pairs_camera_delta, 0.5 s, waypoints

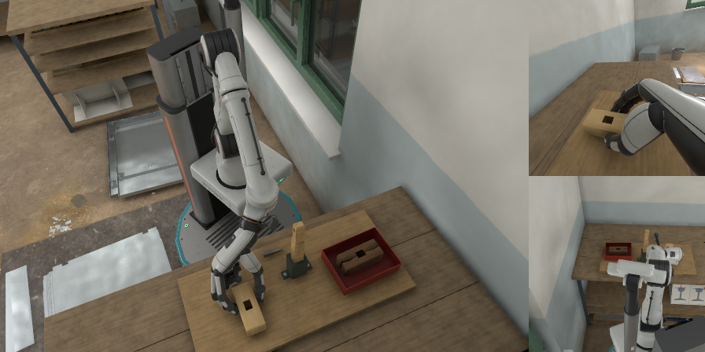R -52 335 985, 29 94 17, -93 32 -20, 47, tips 22 29 177, 33 97 178, 9 97 178, -14 57 92, -30 56 82. Camera 1031, -4 -63 -78

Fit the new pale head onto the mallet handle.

position x=+1 y=-28 z=-32 rotation rx=-0.1 ry=-0.7 rz=-0.1 grip=-15 thumb thumb_x=+2 thumb_y=+33 thumb_z=-8 index index_x=-2 index_y=-16 index_z=-4 middle middle_x=-1 middle_y=-17 middle_z=-6 ring ring_x=+0 ring_y=+1 ring_z=-8 little little_x=+0 little_y=+2 little_z=-7
